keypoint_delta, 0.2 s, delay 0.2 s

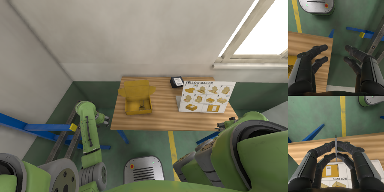R 576 719 236, 2 99 16, -99 0 11, 0, tips 18 -6 146, 18 7 146, -18 7 146, -18 -6 146. L -307 690 267, -1 100 7, -99 0 -13, 43, tips 19 30 146, 18 -29 146, -18 -30 146, -18 30 147. Base. Head -7 53. Camera 825, 0 80 60, 100 0 0

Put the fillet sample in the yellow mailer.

R447496536480504472480501472t500523486i500464475m500464475r500535475 L513479558517501520499500481t500496500i500504500m500504500r500495500 E500500
